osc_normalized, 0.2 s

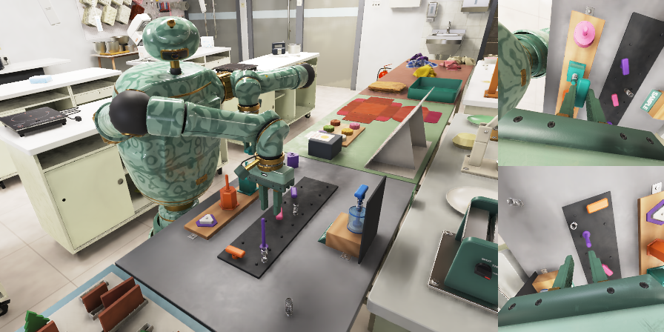R 556 -152 149, 0 0 -100, -100 6 0, 28. L 343 65 182, 0 0 -100, 100 1 0, 20. Base. Camera 918 -719 616, -53 71 -46, 82 58 -5

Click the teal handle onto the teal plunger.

[0.000, 0.000, 0.000, 0.000, 0.000, 0.000, 0.49, 0.000, 0.000, 0.000, 0.000, 0.000, 0.000, 0.99, -0.057, -0.009, -0.008]
